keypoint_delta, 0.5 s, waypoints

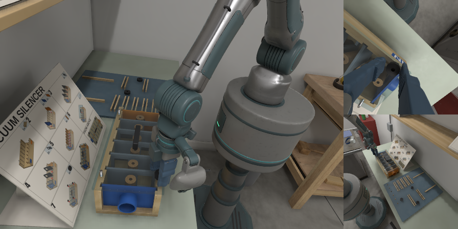R 46 494 386, -1 100 0, 42 0 -91, 38. Base. Camera 621, 8 58 81, 99 -14 0

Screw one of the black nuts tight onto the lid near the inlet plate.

R509499516468500445534501558 B500500500
